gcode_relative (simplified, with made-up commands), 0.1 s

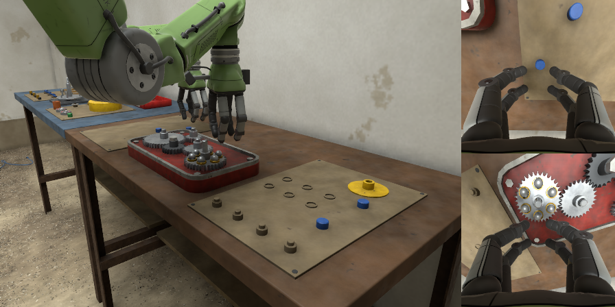R 431 -46 880, 1 1 -100, 33 94 1, 25, tips 18 -21 147, 18 20 147, -18 20 146, -18 -20 147. L 581 326 832, 0 0 -100, 0 100 0, 36, tips 19 26 147, 18 -26 146, -18 -26 147, -18 25 147. Base. Camera -15 -624 1082, 59 74 -32, 78 -62 -1

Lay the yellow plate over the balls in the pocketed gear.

T1 G91 G1 X0.1 Y-0.3 Z0.2 A0.0 B0.0 C0.0 S24.7
T2 G91 G1 X0.0 Y0.0 Z0.0 A0.0 B0.0 C0.0 S36.1
